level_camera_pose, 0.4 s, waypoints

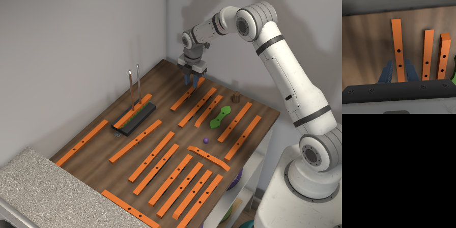R 86 1119 1225, 0 100 0, 82 0 -57, 28. Base. Camera 1168, 0 73 68, 100 0 0
R521780556500600500582500443028 B500500500

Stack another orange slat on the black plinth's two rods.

R522788556
